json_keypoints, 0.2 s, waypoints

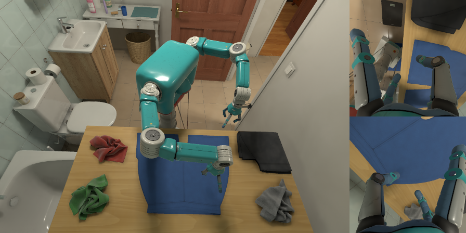R 500 -413 1032, 0 0 -100, 69 72 0, 49, tips 0 -31 123, 96 0 109, 0 31 123, -96 0 109. L 473 -35 1014, 3 -5 -100, 99 -16 3, 49, tips 0 32 123, 95 0 110, 0 -31 123, -94 0 111. Base. Camera 431 -742 1881, -25 51 -82, 87 49 4
{"right": {"points": [500.1, -413.0, 1151.6, 476.1, -437.8, 1031.6, 523.8, -387.8, 1031.6], "thumb": [0.0, -31.3, 123.3], "index": [95.9, 0.0, 108.7], "middle": [0.0, 31.2, 123.4], "ring": [-96.0, 0.0, 108.7]}, "left": {"points": [469.8, -29.3, 1134.1, 507.1, -40.9, 1015.5, 438.6, -29.9, 1013.2], "thumb": [0.0, 31.7, 123.3], "index": [94.9, 0.0, 109.8], "middle": [0.0, -31.2, 123.3], "ring": [-93.9, 0.0, 110.6]}, "base": [0.0, 0.0, 0.000]}

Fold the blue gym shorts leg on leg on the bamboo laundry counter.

{"right": {"points": [515.7, -427.1, 1129.7, 489.8, -450.6, 1009.7, 541.0, -403.4, 1009.7], "thumb": [0.0, -31.6, 123.4], "index": [95.8, 0.0, 108.7], "middle": [0.0, 31.6, 123.5], "ring": [-95.8, 0.0, 108.4]}, "left": {"points": [475.0, -39.6, 1112.5, 513.4, -47.3, 993.8, 443.4, -45.3, 991.7], "thumb": [0.0, 32.0, 123.4], "index": [96.8, 0.0, 108.0], "middle": [0.0, -31.5, 123.4], "ring": [-96.6, 0.0, 108.1]}, "base": [0.1, 0.0, 0.000]}
